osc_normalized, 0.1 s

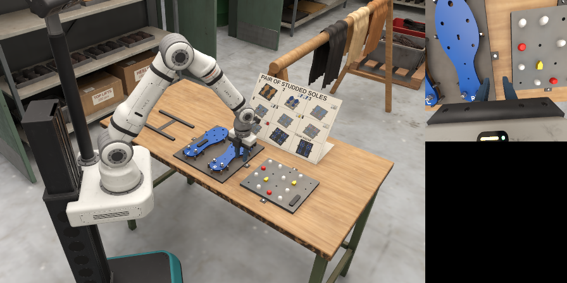R 547 84 70, 1 1 -100, 64 -77 -1, 29. Base. Camera 228 -1059 1022, 14 79 -59, 99 -17 0

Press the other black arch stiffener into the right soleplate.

[0.112, -0.145, -0.004, 0.000, 0.000, 0.000, 0.48, 0.000, 0.000, 0.000]
